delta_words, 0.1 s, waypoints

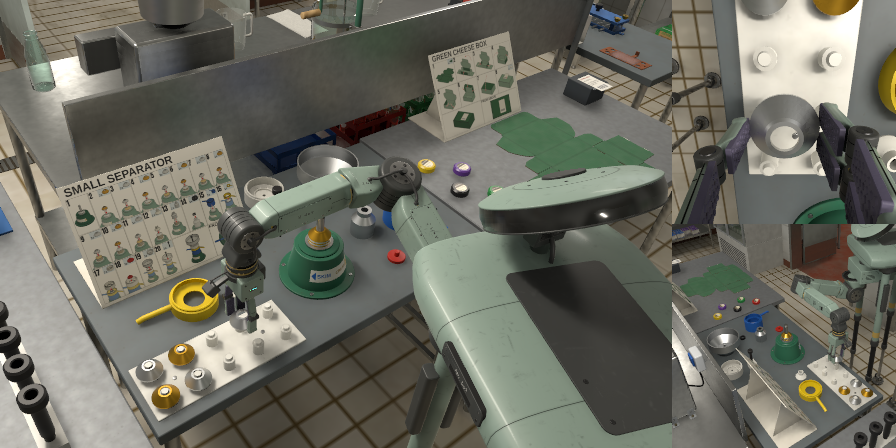R -124 1008 855, -1 100 0, -61 0 79, 56. Base. Camera 1130, 5 65 76, 100 -8 0

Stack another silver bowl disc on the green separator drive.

R right 45 up 51 away 73 tipaway 0 close 3 B499500500
